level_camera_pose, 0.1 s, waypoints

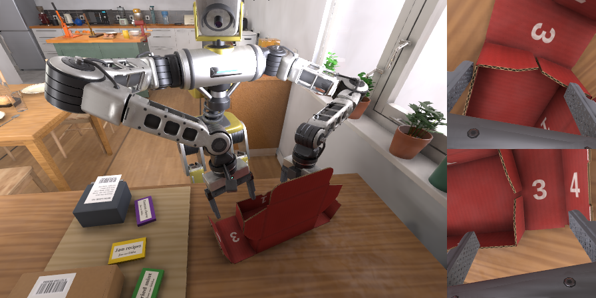R 35 458 366, 24 96 -11, -88 17 -43, 102. L 238 498 433, 2 99 -14, 52 -13 -85, 104. Base. Camera 564, 0 59 81, 100 -1 0
R509614341524596489412517457102 L559625358502599486552487415104 B500500500

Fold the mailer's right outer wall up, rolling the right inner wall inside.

R507614336521598494409517462110 L559628360499600492552494415102
